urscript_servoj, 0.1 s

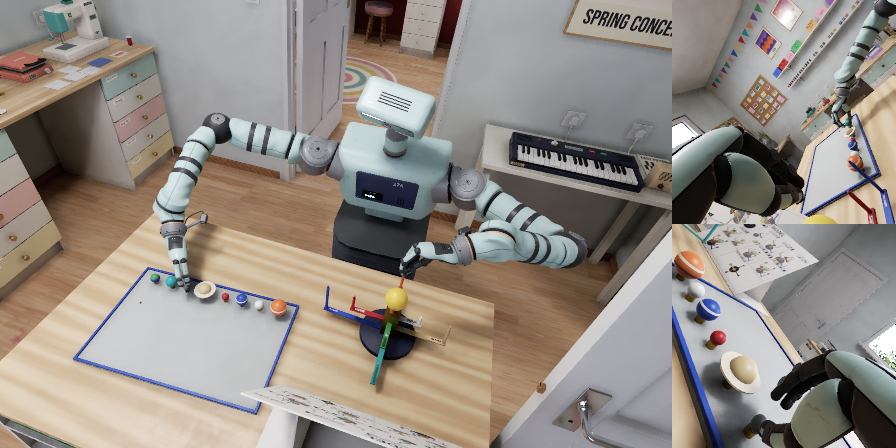R joints 77 104 -76 93 163 -32 -53, 586 -431 48, 29 18 -94, 81 48 34, 20, tips 13 24 103, 20 57 105, 5 58 104. L joints 75 76 -30 115 126 -50 1, 517 106 215, 22 -50 -84, -33 77 -55, 0, tips 13 -35 104, 20 -42 105, 5 -41 105. Torso joints 134. Base. Camera 1153 86 888, -72 -17 -67, -28 96 7
servoj([1.3354, 1.8073, -1.3281, 1.6174, 2.8411, -0.5498, -0.9198]) # right
rq_move(191) # right
set_thumb([0.013, 0.024, 0.103]) # right
set_index([0.020, 0.057, 0.105]) # right
set_middle([0.005, 0.058, 0.104]) # right
servoj([1.3036, 1.3297, -0.5257, 2.0125, 2.1919, -0.8723, 0.0107]) # left
rq_move(255) # left
set_thumb([0.013, -0.035, 0.104]) # left
set_index([0.020, -0.042, 0.105]) # left
set_middle([0.005, -0.041, 0.105]) # left
set_torso([0.134])
set_base([0.000, 0.000, 0.0000])

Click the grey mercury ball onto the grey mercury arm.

servoj([1.3036, 1.7953, -1.3224, 1.6140, 2.8681, -0.5284, -0.9698]) # right
rq_move(167) # right
set_thumb([0.013, 0.019, 0.105]) # right
set_index([0.020, 0.059, 0.106]) # right
set_middle([0.005, 0.060, 0.105]) # right
rq_move(254) # left
set_thumb([0.013, -0.038, 0.103]) # left
set_index([0.019, -0.040, 0.104]) # left
set_middle([0.005, -0.039, 0.104]) # left
set_base([0.000, 0.000, -0.0002])
